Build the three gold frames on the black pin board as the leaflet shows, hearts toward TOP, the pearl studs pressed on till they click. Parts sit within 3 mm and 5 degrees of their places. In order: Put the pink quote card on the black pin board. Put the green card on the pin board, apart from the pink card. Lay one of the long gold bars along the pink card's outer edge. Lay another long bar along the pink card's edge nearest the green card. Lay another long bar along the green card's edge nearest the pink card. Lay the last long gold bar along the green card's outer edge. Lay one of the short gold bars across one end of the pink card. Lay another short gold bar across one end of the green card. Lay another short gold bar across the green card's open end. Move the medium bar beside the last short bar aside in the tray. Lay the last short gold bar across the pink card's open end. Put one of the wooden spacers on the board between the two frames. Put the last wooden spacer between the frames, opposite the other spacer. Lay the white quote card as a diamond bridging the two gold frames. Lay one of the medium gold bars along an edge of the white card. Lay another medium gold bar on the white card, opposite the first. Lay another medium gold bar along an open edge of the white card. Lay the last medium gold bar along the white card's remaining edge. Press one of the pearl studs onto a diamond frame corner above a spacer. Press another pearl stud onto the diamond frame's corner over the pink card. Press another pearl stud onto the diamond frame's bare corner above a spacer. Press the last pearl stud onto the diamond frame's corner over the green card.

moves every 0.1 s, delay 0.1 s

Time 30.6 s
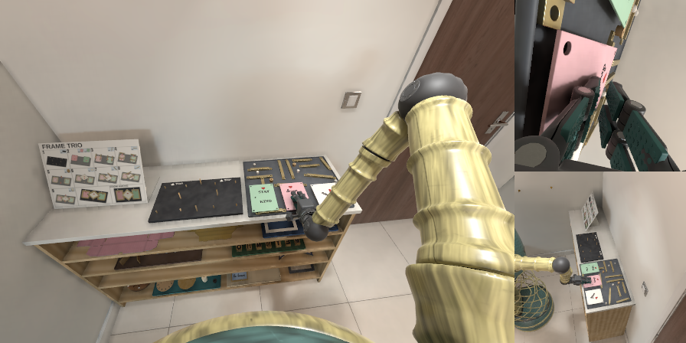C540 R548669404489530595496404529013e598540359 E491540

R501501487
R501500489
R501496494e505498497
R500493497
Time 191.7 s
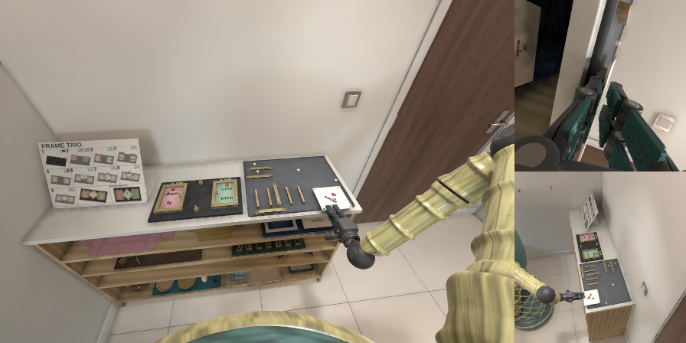C540 R584673387491517598498401517004e643555334 E491540

R500496499505500501500
R500497499504500500500
R499498499503500500500
hold
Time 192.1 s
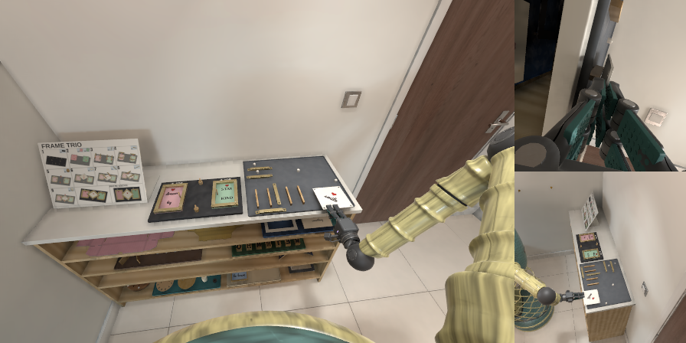C540 R584671387491510599499401510002e643558335 E491540

hold
hold
R500493500e504495495
R500485500e507488491
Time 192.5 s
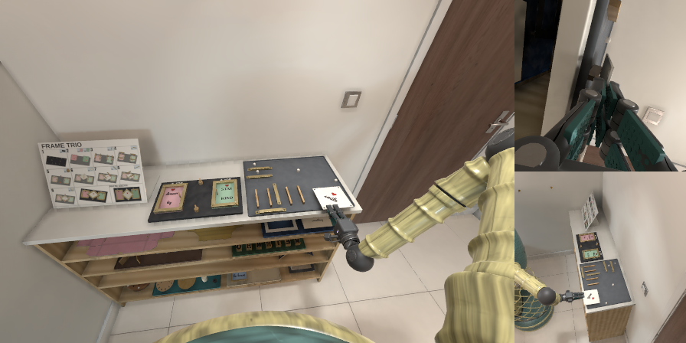C540 R584671387491509599499400509002e643559335 E491540

R498473499e507478488
R496465500e506471486
R488469501500499500500e502473491
R479478501500497500500
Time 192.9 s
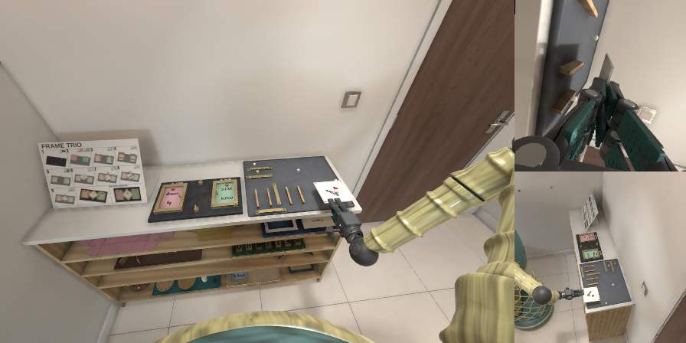C540 R583661387490509599499400509002e646549330 E491540

R466488502501494500500
R455496503501492500500e478502522
R447500503500492500500e474506526
R444501502500491500500e470506528
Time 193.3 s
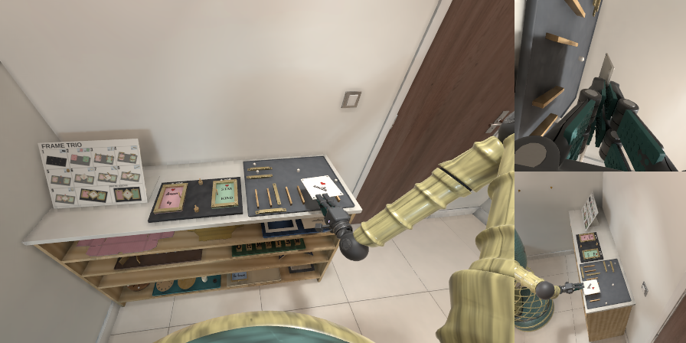C540 R567655388481509598498400508002e640546334 E491540

R444501502500490500500e466505528
R444501503500490500500e466504526
R443501503500490500500e464504525
R443501502500490500500e462503524
